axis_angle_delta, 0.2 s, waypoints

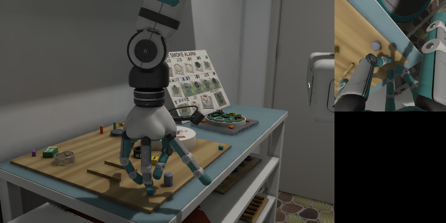R 442 134 51, 0 0 -100, 32 95 0, 23, tips 0 -19 147, 112 -36 130, 11 16 147, -12 16 147, -112 -37 129. Base. Camera 187 655 326, 38 -90 -23, -92 -39 0

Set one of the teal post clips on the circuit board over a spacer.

position: 0.0 0.0 -0.7; gripper: 2.3; thumb: 0.0 0.0 0.0; index: 0.1 0.0 -0.1; middle: 0.0 0.0 0.0; ring: -0.1 0.0 0.0; little: 0.0 0.0 0.1
